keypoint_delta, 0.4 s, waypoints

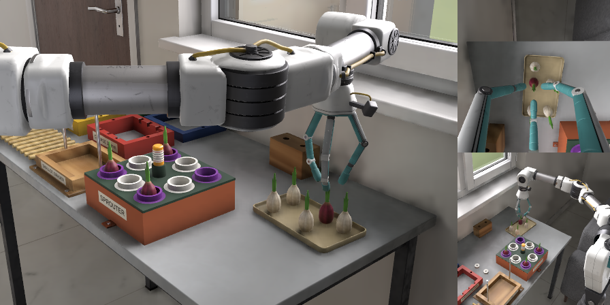R 202 506 1086, 0 100 0, -98 0 -18, 39, tips 0 -26 200, 22 13 200, -23 13 200. Base. Camera 605, 0 38 92, 100 0 0

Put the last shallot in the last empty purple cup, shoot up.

R499556499497499500505499502t500503500i497498500m503498500 B500500500
